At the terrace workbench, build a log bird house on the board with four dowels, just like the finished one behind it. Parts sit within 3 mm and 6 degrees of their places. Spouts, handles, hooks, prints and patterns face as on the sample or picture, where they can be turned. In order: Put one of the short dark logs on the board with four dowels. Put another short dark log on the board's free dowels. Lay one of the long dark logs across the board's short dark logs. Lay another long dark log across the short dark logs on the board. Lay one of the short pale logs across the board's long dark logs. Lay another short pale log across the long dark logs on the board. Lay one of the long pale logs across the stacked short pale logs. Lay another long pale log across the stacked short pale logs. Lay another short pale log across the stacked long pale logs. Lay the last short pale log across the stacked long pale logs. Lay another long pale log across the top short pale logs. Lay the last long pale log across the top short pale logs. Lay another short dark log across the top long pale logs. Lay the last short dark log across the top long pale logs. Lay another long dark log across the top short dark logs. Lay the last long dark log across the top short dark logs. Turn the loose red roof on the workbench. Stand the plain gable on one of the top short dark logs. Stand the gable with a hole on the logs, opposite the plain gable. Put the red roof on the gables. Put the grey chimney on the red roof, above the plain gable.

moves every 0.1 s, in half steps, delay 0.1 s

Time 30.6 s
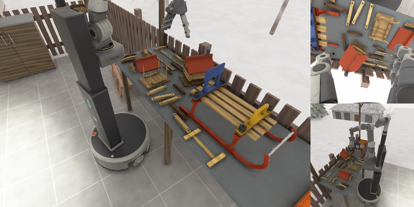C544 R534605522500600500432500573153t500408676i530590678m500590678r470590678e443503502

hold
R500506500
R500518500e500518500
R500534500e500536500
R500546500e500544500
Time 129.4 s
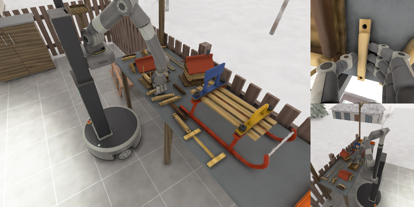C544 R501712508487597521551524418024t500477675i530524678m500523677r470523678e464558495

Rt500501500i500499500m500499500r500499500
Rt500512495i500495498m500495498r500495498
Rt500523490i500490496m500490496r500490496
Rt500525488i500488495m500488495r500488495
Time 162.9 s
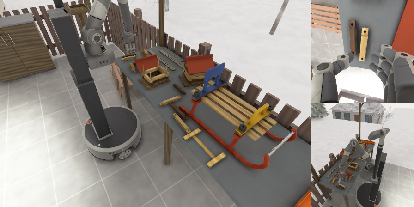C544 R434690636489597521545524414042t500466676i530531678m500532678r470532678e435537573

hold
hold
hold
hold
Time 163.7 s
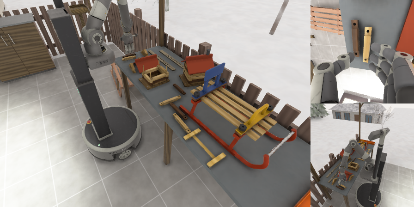C544 R432692638489597523542526413038t500469676i530529678m500529678r470529678e436538575

R500554500509500505500t500510498i500495499m500495499r500495499
R500562500507498505500t500502500i500498500m500499500r500498500
R502558500t500507498i500496499m500496499r500495499
R500548500502500500500t500497501i500502501m500501501r500502501
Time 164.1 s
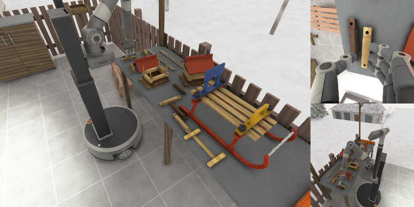C544 R432704638485595528542532415028t500475675i530524678m500526677r470525678e447548578

R500532500
R500518498
R500508500r500501500
Ri500501500
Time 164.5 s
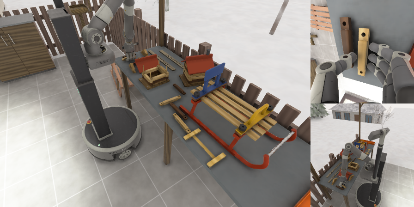C544 R432711638485594529542533415031t500473675i530526678m500527678r470526678e451554582

hold
Rt500499500
Rt500504500i500495500m500495500r500495500
Ri500494500
Rt500505500i500494500m500495500r500495500
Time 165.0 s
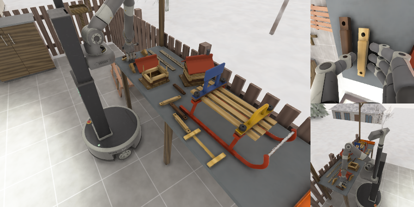C544 R432712638485594529542533415031t500472676i530526679m500526678r470526678e451554583

Rt500505501i500494500m500494500r500494500
Rt500499500i500499499m500494500r500499500
Rt500505498i500496498m500497499r500497499
Rt500516494i500491497m500493497r500492497
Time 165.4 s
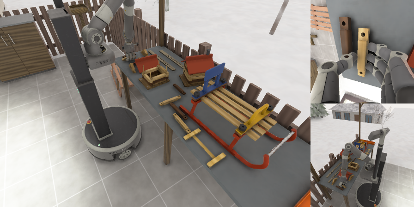C544 R432712638485595529542533415023t500475677i530521679m500521679r470521679e451554582

Rt500527488i500487495m500489495r500488495
Rt500527487i500486495m500487494r500486494
Rt500526488i500485495m500485494r500485494
hold
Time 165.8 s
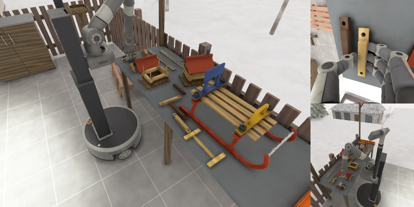C544 R432712638485595529542533415019t500478675i530520678m500521678r470521678e451554583

Rt500523490i500484494r500484494
hold
R500498500
R500490500
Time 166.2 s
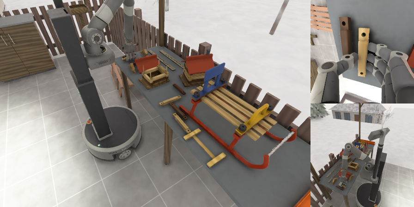C544 R432712638485595529542533415019t500479674i530520678m500521678r470521678e451554583

R500476498
R503454494500498500500
R508438485500494500500
R517438466498484500500
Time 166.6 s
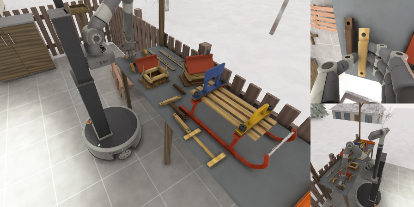C544 R432704637485595529543533416019t500479674i530520678m500521678r470521678e449550579

R528444447498474500500
R535450434498468500500e519472406
R541450425496464497500e518474400
R542450419496462497500e510476400
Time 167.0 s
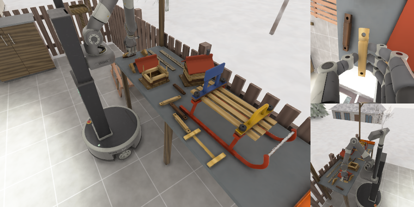C544 R438692625481595524559531425019t500479674i530520678m500521678r470521678e450541562

R542450419496462499500
R541452421496462499500
R541456421496462497500
R542464419498462498500
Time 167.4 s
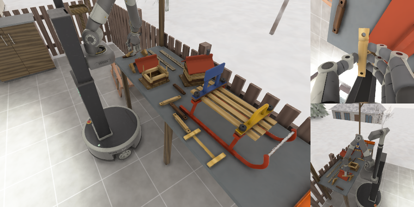C544 R447681607478596516579528445019t500479674i530520678m500521678r470521678e449535542

R540470419498462500500
R540476419496462499500e487492448
R541478421496462497500e486494454
R541478421499462496500
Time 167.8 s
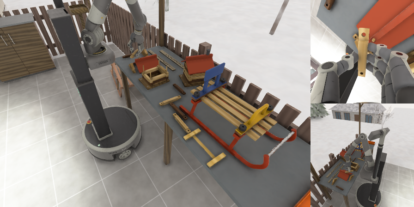C544 R456674589476597508592525469019t500479674i530520678m500521678r470521678e444532528

R541478421498462498500
R539482421498462498500
R541486421499462496500
R539490421499462496500t500522491i500483494m500484494r500483494e486498470
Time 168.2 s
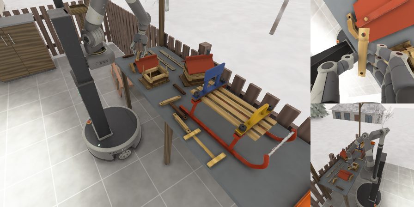C544 R465670571477597502597523497019t500479674i530520678m500521678r470521678e439530520

R539496421499462496500e492502469
R542500419499462496500e494504473
R539500421498462498500e493504475
R537500426498466498500e493502475
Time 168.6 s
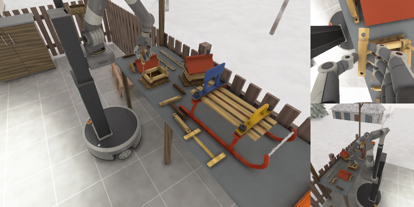C544 R474669553480598496595520525019t500479674i530520678m500521678r470521678e436529513

R534500434499468496500e493502477
R526500445501474496500
R520500458500480498500
R514502472498486498500
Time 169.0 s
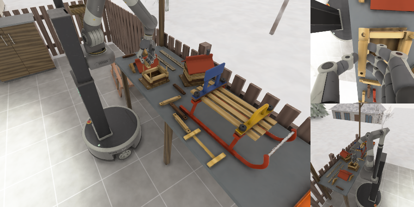C544 R480669540484598492587518545019t500479674i530520678m500521678r470521678e434530507

R508502485498492498500
R503500492
hold
hold
